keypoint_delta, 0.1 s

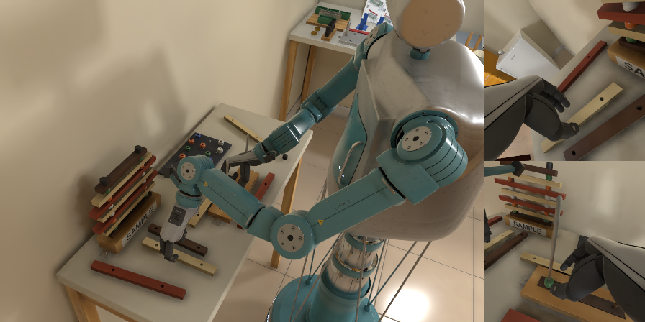R 16 828 840, -24 86 -44, -88 0 47, 18, tips 15 24 124, 15 70 126, 7 44 71. L -113 841 640, 5 99 11, 40 -12 91, 33, tips 15 -23 124, 21 -71 125, 4 -71 125. Camera 892, 4 65 76, 100 -6 0

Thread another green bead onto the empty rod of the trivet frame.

R491457512509499498499499499t500499500i500500500m500500501 L500500500501499504498500496t500500500i500500500m500500500
